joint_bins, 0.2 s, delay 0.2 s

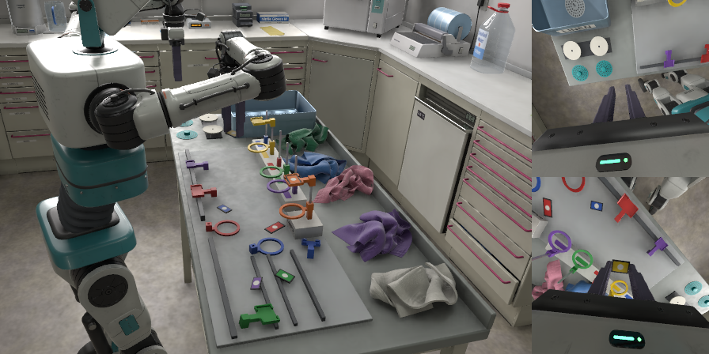R joints 102 13 -92 93 -79 89 -118, 433 0 177, 3 1 -100, -29 96 0, 40. L joints 124 66 -104 109 -71 102 25, 400 330 255, 0 0 -100, -31 -95 0, 24. Torso joints 402. Base. Camera -183 -1126 738, 48 73 -49, 85 -53 3

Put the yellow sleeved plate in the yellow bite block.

127 100 124 67 126 132 138 74 128 128 128 128 128 128 128 48 128 128 128 128
